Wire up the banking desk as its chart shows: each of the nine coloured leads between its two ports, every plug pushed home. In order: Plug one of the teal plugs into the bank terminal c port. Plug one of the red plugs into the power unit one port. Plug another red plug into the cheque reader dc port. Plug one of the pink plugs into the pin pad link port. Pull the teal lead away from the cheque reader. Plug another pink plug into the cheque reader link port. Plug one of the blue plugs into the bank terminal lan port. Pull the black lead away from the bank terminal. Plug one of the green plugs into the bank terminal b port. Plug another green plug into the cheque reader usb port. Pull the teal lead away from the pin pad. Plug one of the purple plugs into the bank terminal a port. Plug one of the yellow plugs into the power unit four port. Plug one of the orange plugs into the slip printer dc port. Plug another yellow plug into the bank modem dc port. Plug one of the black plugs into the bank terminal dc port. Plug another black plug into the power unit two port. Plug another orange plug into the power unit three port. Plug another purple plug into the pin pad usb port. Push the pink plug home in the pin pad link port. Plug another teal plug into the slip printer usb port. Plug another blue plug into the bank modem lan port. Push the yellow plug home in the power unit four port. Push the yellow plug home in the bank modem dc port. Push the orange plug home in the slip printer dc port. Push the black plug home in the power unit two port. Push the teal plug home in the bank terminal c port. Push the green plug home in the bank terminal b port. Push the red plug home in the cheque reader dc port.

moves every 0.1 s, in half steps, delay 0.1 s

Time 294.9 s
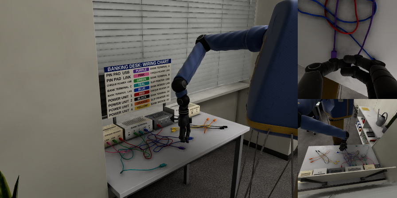C517 R552676582505600498538500593000t500489663i515499657m485494649e594530661

R502522497
R501518498
R500514497m500500504
R500508497t500512488i500500498m500507507
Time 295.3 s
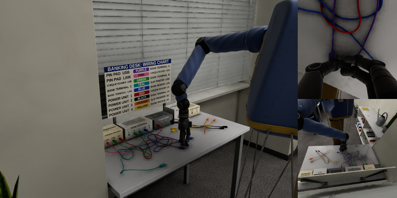C517 R553682581505600498538500593000t500489663i515499658m485494649e594534660

Rt500498495i500513502m500520511
Rt500487497i500521502m500526511
Rt500484498i500520503m500525512
Ri500516502m500522510
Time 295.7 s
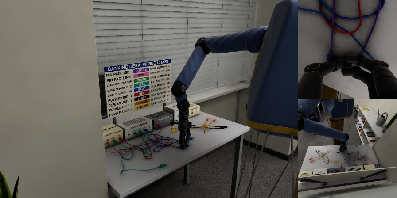C517 R552683581505600498538500593000t500487660i515508658m485501651e594535660

Rt500495499i500508501m500525510
Ri500506501m500524510
Rm500524510
Rm500522510
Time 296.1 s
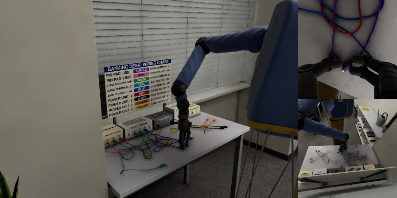C517 R552682581505600498538500593022t500475659i515523660m485517655e593534660

Rm500520510
Ri500499500m500500501
Rm500488497
R502498497i500498500m500486496
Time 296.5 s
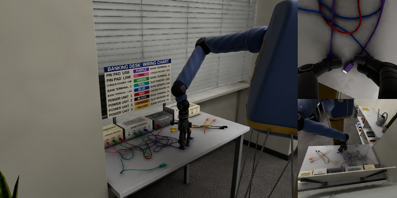C517 R552683582505600497538500593033t500476658i515525660m485538665e594535660

Rm500490497
hold
hold
Rt500499501
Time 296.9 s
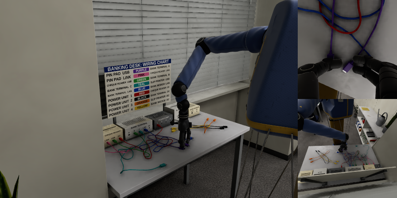C517 R552683581505600497538501593025t500476658i515523660m485524661e594535661

hold
hold
R502500497502504501500t500499501
R504500498500512500500
R506500499500524500500
